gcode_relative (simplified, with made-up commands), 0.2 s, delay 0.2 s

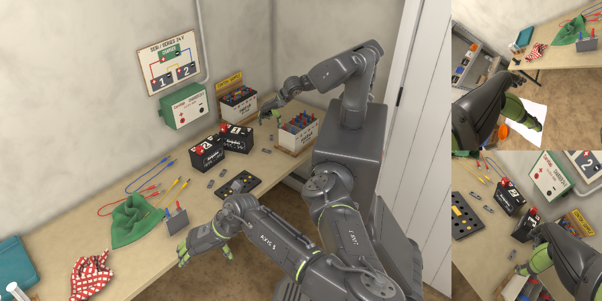R 379 -371 197, -1 -1 -100, 100 -3 -1, 49, tips 15 3 125, 15 91 126, 6 43 74, -10 40 66, -21 39 59. L 297 399 305, -1 1 -100, -96 -29 1, 96, tips 15 12 123, 21 -106 124, 4 -106 125, -13 -107 122, -28 -104 102. Base. Camera -21 816 1040, 37 -70 -61, -91 -40 -10

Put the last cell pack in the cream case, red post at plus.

T1 G91 G1 X22.3 Y52.6 Z-1.4 A0.1 B0.0 C6.5 S49.3
T2 G91 G1 X0.4 Y0.2 Z-0.2
